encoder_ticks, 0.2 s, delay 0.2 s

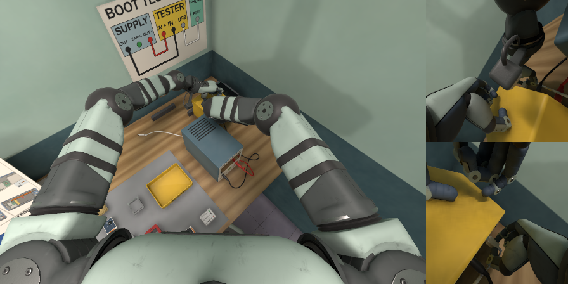R joints 93 -13 38 56 59 16 37, 635 -63 836, 26 7 -96, 71 -69 14, 4, tips 12 27 90, 15 49 93, 5 38 53, -8 36 47. L joints 93 7 29 44 -26 -29 -64, 664 10 904, 18 -25 -95, -32 90 -30, 15, tips 14 -20 91, 14 -59 91, 5 -36 63, -9 -34 55. Torso joints 753. Base. Head 1 60. Camera 120 1 1469, 50 1 -87, 2 -100 0
3106,1896,2481,2688,2721,2225,2469,4,12,27,90,15,49,93,5,38,53,-8,36,47,3104,2123,2376,2549,1748,1717,1323,15,14,-20,91,14,-59,91,5,-36,63,-9,-34,55,753,0,0,2048,2064,2730

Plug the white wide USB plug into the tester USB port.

3119,1920,2486,2736,2684,2266,2495,0,16,42,83,19,32,80,5,37,53,-8,36,47,3090,2124,2381,2537,1744,1713,1320,16,14,-19,91,14,-59,91,5,-36,63,-9,-34,55,753,0,0,2048,2063,2729
